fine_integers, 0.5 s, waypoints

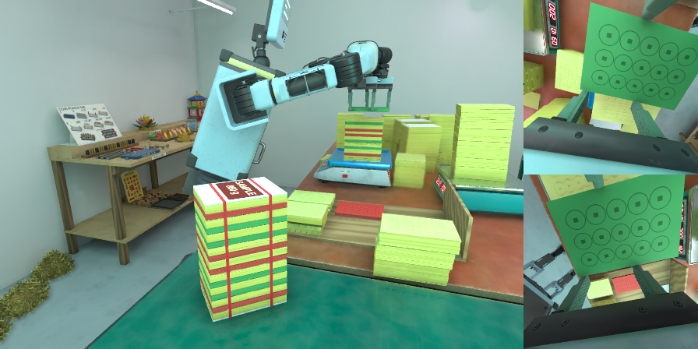R 497 -13 354, 0 -3 -100, 94 -33 1, 76. L 593 88 352, 1 2 -100, -94 33 0, 75. Base. Camera 128 -1400 464, -3 96 -27, 100 3 -2
49662,-1254,35380,25450,17962,-331,7623,59326,8780,35243,-18075,25433,175,7515,0,0,0

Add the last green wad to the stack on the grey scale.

50121,1375,35180,25370,18050,-352,7606,59674,11497,35135,-18119,25380,197,7505,-10,-6,-1
